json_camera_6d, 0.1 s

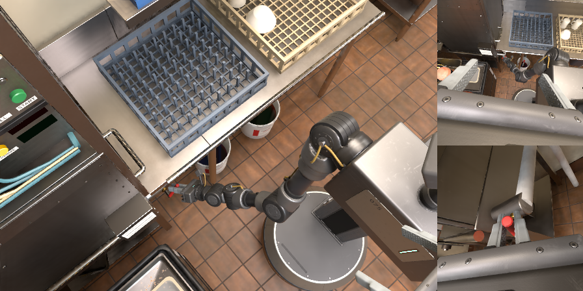R -194 178 1611, -89 -9 45, 44 -43 79, 15. L 272 178 614, -55 -27 79, 78 -52 36, 110. Camera 2305, 0 -33 -95
{"right": {"position": [-0.194, 0.178, 1.611], "rotation": [-0.120, -0.897, -0.425, 0.441, -0.432, 0.787], "gripper": 0.015}, "left": {"position": [0.272, 0.178, 0.614], "rotation": [-0.315, -0.812, -0.492, 0.776, -0.519, 0.358], "gripper": 0.110}}

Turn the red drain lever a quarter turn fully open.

{"right": {"position": [-0.199, 0.181, 1.605], "rotation": [-0.208, -0.808, -0.552, 0.391, -0.586, 0.710], "gripper": 0.000}, "left": {"position": [0.273, 0.178, 0.614], "rotation": [-0.315, -0.812, -0.492, 0.776, -0.519, 0.359], "gripper": 0.110}}
